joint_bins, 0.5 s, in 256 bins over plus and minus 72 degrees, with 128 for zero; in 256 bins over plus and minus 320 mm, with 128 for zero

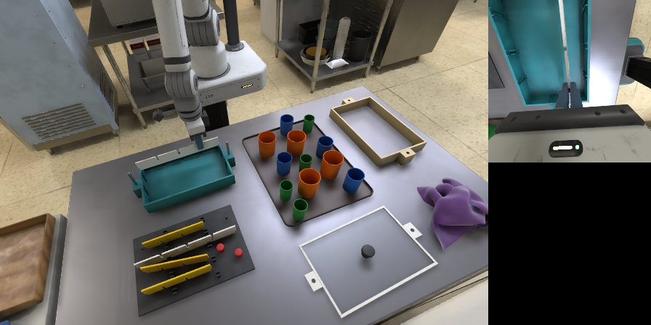R joints 22 26 135 0 20 68, 400 -138 88, 0 0 -100, -100 -1 0, 3. Torso joints 493. Base. Camera 990 -162 649, -62 17 -76, 35 93 -7

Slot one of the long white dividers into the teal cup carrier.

126 133 129 113 120 146 1 128 128 128 128
